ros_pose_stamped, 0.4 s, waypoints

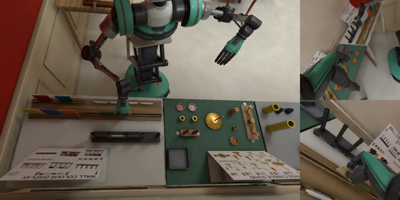R 494 -295 73, 1 -1 -100, 97 -26 1, 1, tips 15 37 124, 23 53 125, 6 52 126, -10 40 63, -21 39 57. L 346 333 308, 0 -1 -100, -58 81 -1, 90, tips 15 6 125, 21 -99 125, 4 -99 125, -12 -100 122, -28 -100 105. Base. Camera 788 -321 1083, -31 18 -93, 26 96 10
right_pose: {position: {x: 0.4937, y: -0.2952, z: 0.0726}, orientation: {x: 0.793, y: 0.609, z: 0.000, w: 0.004}}
right_gripper: {position: 0.0010}
right_thumb: {thumb_x: 0.0153, thumb_y: 0.0366, thumb_z: 0.1240}
right_index: {index_x: 0.0229, index_y: 0.0535, index_z: 0.1248}
right_middle: {middle_x: 0.0059, middle_y: 0.0517, middle_z: 0.1261}
right_ring: {ring_x: -0.0098, ring_y: 0.0401, ring_z: 0.0630}
right_little: {little_x: -0.0209, little_y: 0.0393, little_z: 0.0570}
left_pose: {position: {x: 0.3462, y: 0.3325, z: 0.3079}, orientation: {x: 0.306, y: -0.952, z: 0.004, w: 0.000}}
left_gripper: {position: 0.0899}
left_thumb: {thumb_x: 0.0150, thumb_y: 0.0055, thumb_z: 0.1247}
left_index: {index_x: 0.0210, index_y: -0.0993, index_z: 0.1253}
left_middle: {middle_x: 0.0041, middle_y: -0.0994, middle_z: 0.1253}
left_ring: {ring_x: -0.0125, ring_y: -0.0999, ring_z: 0.1216}
left_little: {little_x: -0.0282, little_y: -0.1001, little_z: 0.1046}
base: {forward: 0.0000, left: 0.0000, turn_left: 0.000}

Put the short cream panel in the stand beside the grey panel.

right_pose: {position: {x: 0.5723, y: -0.2416, z: 0.1327}, orientation: {x: 0.793, y: 0.609, z: 0.003, w: 0.011}}
right_gripper: {position: 0.0000}
right_thumb: {thumb_x: 0.0171, thumb_y: 0.0535, thumb_z: 0.1177}
right_index: {index_x: 0.0219, index_y: 0.0460, index_z: 0.1218}
right_middle: {middle_x: 0.0052, middle_y: 0.0411, middle_z: 0.1203}
right_ring: {ring_x: -0.0098, ring_y: 0.0402, ring_z: 0.0590}
right_little: {little_x: -0.0209, little_y: 0.0399, little_z: 0.0540}
left_pose: {position: {x: 0.3467, y: 0.3330, z: 0.3078}, orientation: {x: 0.306, y: -0.952, z: 0.004, w: 0.001}}
left_gripper: {position: 0.0901}
left_thumb: {thumb_x: 0.0152, thumb_y: 0.0059, thumb_z: 0.1246}
left_index: {index_x: 0.0210, index_y: -0.0990, index_z: 0.1250}
left_middle: {middle_x: 0.0041, middle_y: -0.0989, middle_z: 0.1253}
left_ring: {ring_x: -0.0125, ring_y: -0.1002, ring_z: 0.1216}
left_little: {little_x: -0.0282, little_y: -0.1005, little_z: 0.1046}
base: {forward: 0.0000, left: 0.0001, turn_left: 0.000}
